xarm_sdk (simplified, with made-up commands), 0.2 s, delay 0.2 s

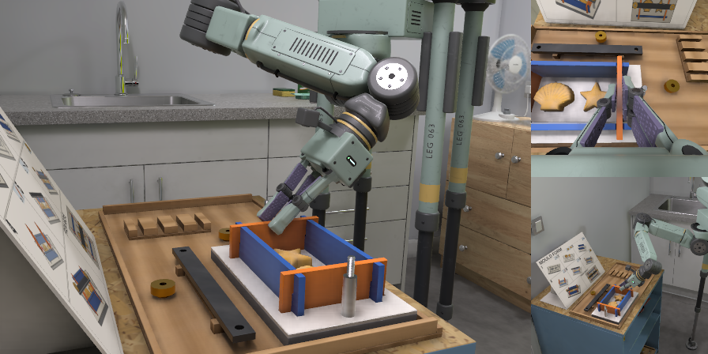R 704 126 872, 57 -39 -72, -54 -84 3, 7. Base. Camera 1311 523 1095, -80 -56 -22, -57 82 2
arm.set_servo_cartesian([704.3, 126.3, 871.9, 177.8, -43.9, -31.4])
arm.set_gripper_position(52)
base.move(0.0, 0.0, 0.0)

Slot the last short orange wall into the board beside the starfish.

arm.set_servo_cartesian([703.2, 125.7, 870.5, 179.2, -43.9, -32.2])
arm.set_gripper_position(0)
base.move(-0.1, 0.2, 0.0)
